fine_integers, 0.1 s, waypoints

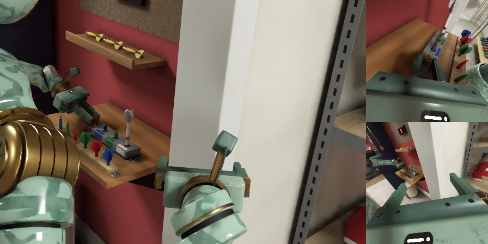R 367 -302 264, 63 75 -17, 77 -64 0, 110. L 559 398 47, 32 -86 -41, -94 -35 0, 25. Base. Camera -90 -760 616, 61 69 -39, 77 -63 9
36705,-30228,26392,-18624,-8704,-15767,11000,55909,39845,4685,18171,-12676,11840,2522,0,0,0

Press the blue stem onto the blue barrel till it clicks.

36687,-30240,26404,-18620,-8708,-15773,11000,55523,40163,6185,18230,-12757,11750,2522,3,25,4
